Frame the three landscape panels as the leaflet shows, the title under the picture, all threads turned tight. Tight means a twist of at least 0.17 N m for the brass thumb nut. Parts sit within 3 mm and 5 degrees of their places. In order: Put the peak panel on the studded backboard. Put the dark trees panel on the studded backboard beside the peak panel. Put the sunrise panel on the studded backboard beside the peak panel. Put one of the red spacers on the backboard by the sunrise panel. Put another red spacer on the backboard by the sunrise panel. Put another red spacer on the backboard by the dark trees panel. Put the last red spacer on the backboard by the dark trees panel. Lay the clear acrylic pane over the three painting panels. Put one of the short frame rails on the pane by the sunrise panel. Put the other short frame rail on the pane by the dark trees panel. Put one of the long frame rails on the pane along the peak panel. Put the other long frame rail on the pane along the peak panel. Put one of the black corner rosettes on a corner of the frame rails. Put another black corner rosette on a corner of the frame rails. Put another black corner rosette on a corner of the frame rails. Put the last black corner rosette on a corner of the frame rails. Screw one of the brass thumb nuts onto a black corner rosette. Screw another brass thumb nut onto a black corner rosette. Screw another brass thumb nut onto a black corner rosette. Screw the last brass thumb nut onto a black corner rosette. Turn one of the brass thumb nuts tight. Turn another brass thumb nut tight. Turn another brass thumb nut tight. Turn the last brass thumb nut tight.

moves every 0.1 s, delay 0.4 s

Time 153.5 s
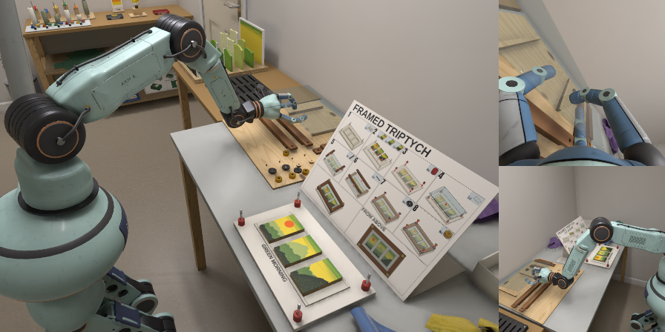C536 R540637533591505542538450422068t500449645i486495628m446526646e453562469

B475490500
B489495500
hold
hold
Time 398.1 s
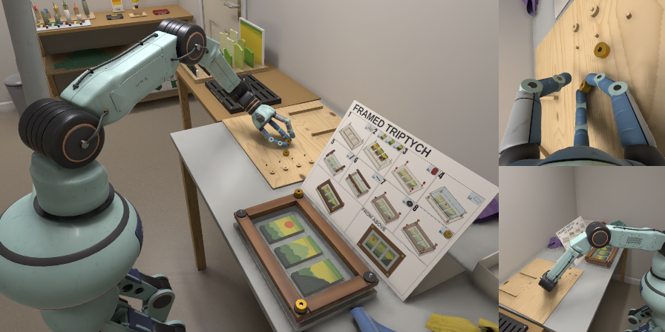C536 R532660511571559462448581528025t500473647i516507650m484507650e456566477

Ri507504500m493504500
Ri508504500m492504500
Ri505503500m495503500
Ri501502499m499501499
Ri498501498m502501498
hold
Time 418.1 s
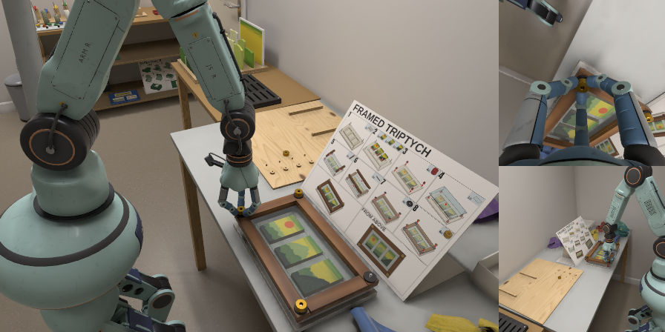C536 R493650411500600500594500535016t500485646i514508646m486507646e455510410

R500500501500555500500
R500499501500555500500
R501499501500556500500
R501499501500555500500
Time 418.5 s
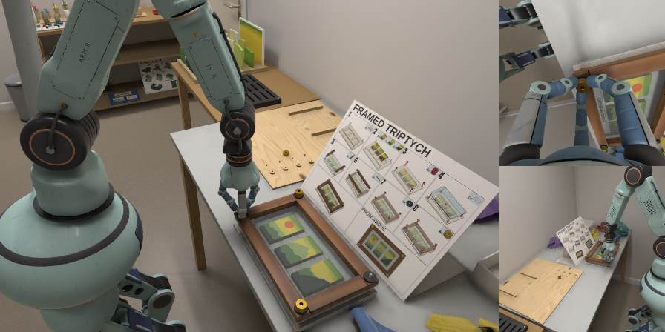C536 R493650411500600500589500454016t500485646i514508646m486507646e455510410

R501499501499555500500
R501499501499556500500
R501499501500556500500
R501499500500555500500
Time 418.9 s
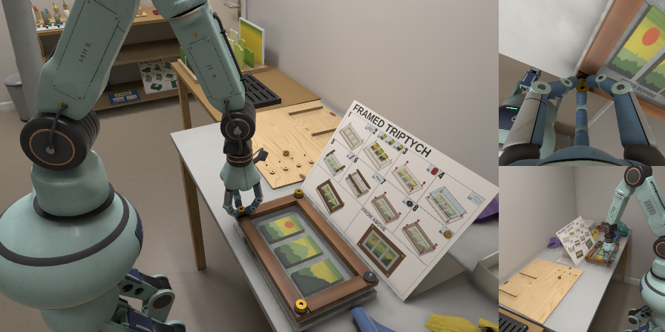C536 R493650411500600501526501404016t500485646i514508646m486508646e455510410

R501499500500554500500
R501499500500555499500
R501499499500552500500
R501499500500532500500
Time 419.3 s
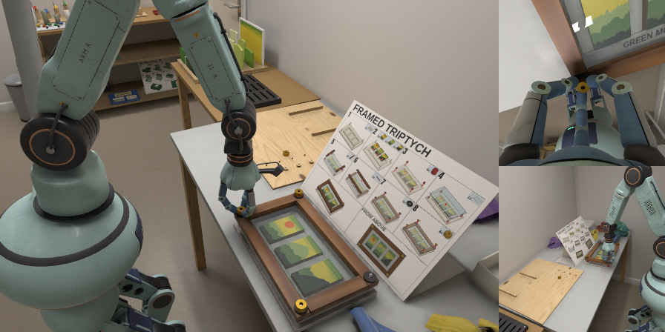C536 R494650411500600500446500416016t500485646i514508646m486508646e455510410

R501499500500511500500t500511495i484492491m515493492
hold
hold
R500499500500499500500t500508496i487493493m512494494
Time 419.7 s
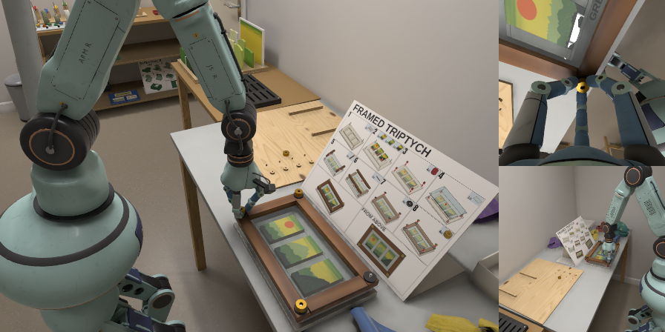C536 R494650411500600501403500477016t500485646i514508646m486508646e455510410

R500499500500498500500t500503499i496498498m504498498
Rt500499500i501500500m499500500
R500500500500496500500t500497500i503501500m497501500
R500500500500478500500t500496500i503502500m497502500
R500500501500458500500
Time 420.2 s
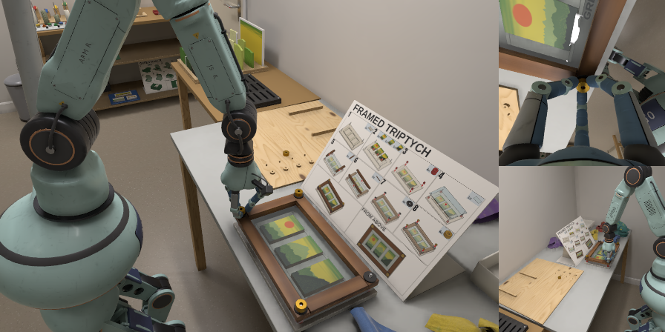C536 R494650411500600501402500480016t500486646i514508646m486508646e455510410

R499500501500448500500t500498500
R499500501500446500500t500499500
R499500500500446500500t500498500m499500500
R499500500500446500500
